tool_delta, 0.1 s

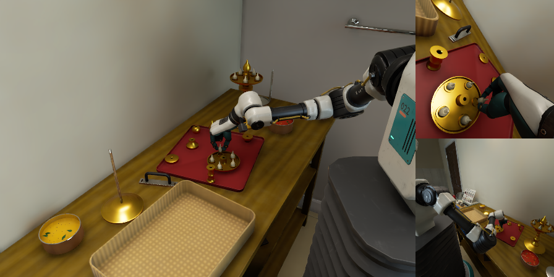R 38 677 995, 3 99 13, -99 1 15, 3, tips 15 34 125, 15 60 126, 6 44 67, -9 41 59, -21 40 54. Base. Camera 728, -1 54 84, 100 2 0

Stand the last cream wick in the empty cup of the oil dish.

R502501512500500500497t501508498i501493498m500500500r500500500l500500500 B500500500
